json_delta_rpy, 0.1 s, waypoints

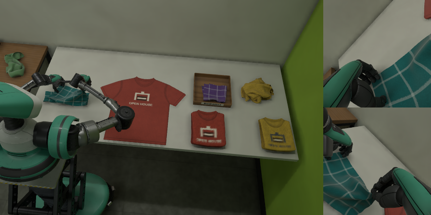R 506 -109 912, 0 1 -100, 98 18 0, 0, tips 15 44 124, 22 53 126, 4 49 125, -13 47 121, -28 49 109. L 566 77 816, 1 0 -100, -97 26 -1, 40, tips 14 -18 124, 21 -73 125, 4 -73 125, -13 -74 122, -27 -76 109. Base. Camera -512 -664 2262, 57 4 -82, 10 -99 2

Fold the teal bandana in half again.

{"right": {"position": {"x": 0.9, "y": 0.0, "z": -0.4}, "rotation": {"roll": 0.2, "pitch": -0.8, "yaw": 0.0}, "thumb": {"thumb_x": 5.4, "thumb_y": 36.6, "thumb_z": -22.7}, "index": {"index_x": -3.4, "index_y": -23.3, "index_z": -12.1}, "middle": {"middle_x": 0.9, "middle_y": -11.7, "middle_z": -6.9}, "ring": {"ring_x": 0.0, "ring_y": -0.1, "ring_z": 0.0}, "little": {"little_x": 0.1, "little_y": 0.6, "little_z": 0.0}}, "left": {"position": {"x": 0.3, "y": 0.5, "z": -4.2}, "rotation": {"roll": 0.0, "pitch": -0.2, "yaw": 0.0}, "grip": 0.28, "thumb": {"thumb_x": 1.1, "thumb_y": -6.6, "thumb_z": 0.0}, "index": {"index_x": 0.0, "index_y": 7.9, "index_z": 0.0}, "middle": {"middle_x": 0.0, "middle_y": 7.9, "middle_z": 0.0}, "ring": {"ring_x": 0.0, "ring_y": 7.9, "ring_z": 0.0}, "little": {"little_x": 0.0, "little_y": 7.4, "little_z": 0.0}}, "base": {"forward": 0.2, "left": -0.2, "turn_left": 0.0}}
